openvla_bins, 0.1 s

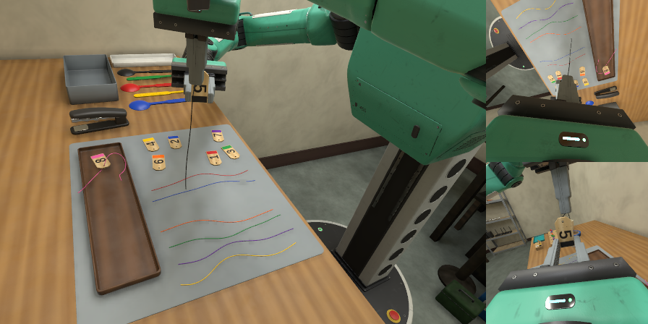R -80 -124 562, 12 62 -78, -98 -3 -17, 29. L -74 -137 484, -12 72 68, -99 -15 -2, 0. Base. Camera 483, 13 -79 -60

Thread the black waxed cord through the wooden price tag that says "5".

128 128 128 128 128 128 0 128 129 131 132 121 123 0 128 128 128
